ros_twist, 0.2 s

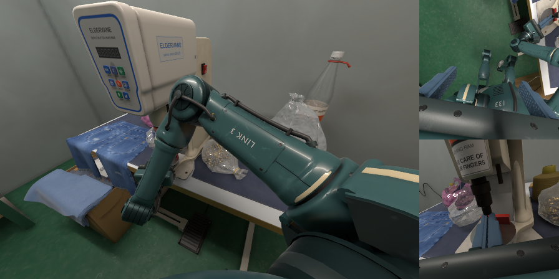R 526 -116 840, 81 -59 -1, -59 -81 0, 1. L 316 156 1237, 0 0 -100, 0 -100 0, 110. Base. Head -32 35. Camera 104 -47 1190, 69 -43 -57, -53 -85 0

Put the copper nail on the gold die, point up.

right_twist: {linear: {x: 0.003, y: -0.007, z: -0.005}, angular: {x: 0.00, y: 0.00, z: 0.00}}
right_gripper: {position: 0.005}
left_twist: {linear: {x: 0.000, y: 0.000, z: 0.000}, angular: {x: 0.00, y: 0.00, z: 0.00}}
left_gripper: {position: 0.110}
cmd_vel: {linear: {x: 0.000, y: 0.000}, angular: {z: 0.00}}
head: {pan: 0.00, tilt: 0.00}
